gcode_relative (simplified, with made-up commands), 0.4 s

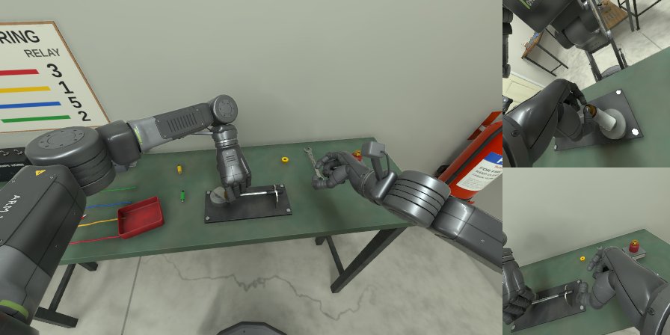R 451 -140 1007, 26 72 -64, 94 -34 0, 15, tips 17 26 106, 17 68 108, 6 44 74, -10 40 66, -22 39 60. L 445 71 924, -1 -1 -100, 94 34 -2, 8, tips 18 -31 106, 18 -63 108, 6 -43 74, -10 -41 66, -22 -39 59. Head 2 45. Camera 87 1 1405, 69 2 -72, 3 -100 0

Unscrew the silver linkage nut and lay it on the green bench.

T1 G91 G1 X-0.3 Y-0.2 Z0.1
T2 G91 G1 X-0.7 Y-0.6 Z-0.1 A-0.1 B0.0 C-1.9 S7.9
T2 M100 (thumb) -0.9 0.1 0.1
T2 M100 (ring) 0.0 -0.1 1.1
